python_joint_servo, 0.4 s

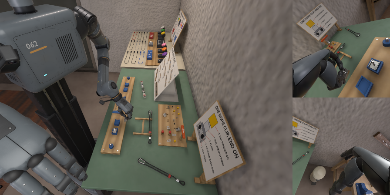R joints 26 50 7 138 54 -115 40, 477 -283 532, 0 0 -100, 100 0 0, 96, tips 17 -13 122, 29 106 123, 6 107 125, -18 107 121. L joints -26 46 -52 119 -35 -52 78, 292 164 72, 1 0 -100, -100 -2 -1, 0, tips 18 -37 108, 24 -52 109, 6 -44 68, -13 -41 59. Torso joints 865. Base. Camera 671 -300 794, -34 65 -68, 88 47 2
right.servo_j([0.457, 0.876, 0.130, 2.405, 0.947, -2.006, 0.694])
right.gripper.move(0.096)
right.move_thumb(0.017, -0.013, 0.122)
right.move_index(0.029, 0.106, 0.123)
right.move_middle(0.006, 0.107, 0.125)
right.move_ring(-0.018, 0.107, 0.121)
left.servo_j([-0.447, 0.808, -0.907, 2.073, -0.607, -0.899, 1.364])
left.gripper.move(0.000)
left.move_thumb(0.018, -0.037, 0.108)
left.move_index(0.024, -0.052, 0.109)
left.move_middle(0.006, -0.044, 0.068)
left.move_ring(-0.013, -0.041, 0.059)
torso.move(0.865)
base.move(0.000, 0.000, 0.000)

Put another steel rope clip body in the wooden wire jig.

right.servo_j([0.458, 0.876, 0.129, 2.404, 0.947, -2.007, 0.694])
left.servo_j([-0.526, 0.778, -0.972, 2.077, -0.744, -0.894, 1.382])
left.move_thumb(0.018, -0.039, 0.106)
left.move_index(0.024, -0.050, 0.107)
left.move_middle(0.006, -0.044, 0.067)
left.move_ring(-0.013, -0.041, 0.060)
